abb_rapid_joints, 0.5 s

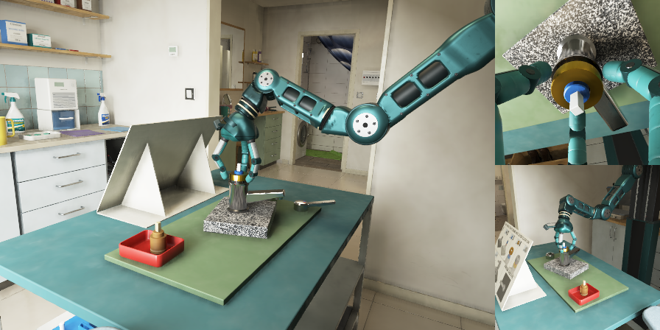R joints 4 39 76 25 -84 142, 627 7 143, 0 -1 -100, -79 -61 1, 57, tips 0 -37 152, 32 18 153, -32 18 153. Torso joints 756. Camera 266 819 371, 38 -90 -22, -92 -39 4
MoveAbsJ [4.0,38.7,76.0,25.0,-83.5,142.3], vmax, fine, tool0;
g_MoveTo 56.5;
Set_thumb [0.0,-36.6,151.9];
Set_index [31.5,18.2,152.8];
Set_middle [-31.7,18.3,153.0];
Set_torso [756.3];

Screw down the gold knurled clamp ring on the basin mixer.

MoveAbsJ [6.3,54.3,44.2,39.9,-105.9,83.9], vmax, fine, tool0;
g_MoveTo 46.8;
Set_thumb [0.0,-32.9,152.2];
Set_index [26.6,15.2,152.2];
Set_middle [-26.5,15.2,152.4];
